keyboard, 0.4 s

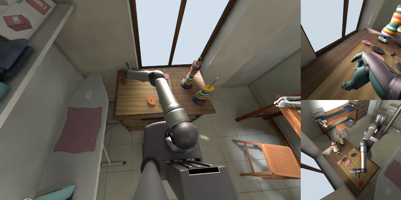R -122 837 725, -14 91 40, 94 0 34, 52, tips 15 1 125, 15 92 126, 6 44 75, -10 41 66, -21 39 59. Base. Camera 1712, 0 89 46, 100 0 0

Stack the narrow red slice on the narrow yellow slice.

> a1 B 0 105 0.0
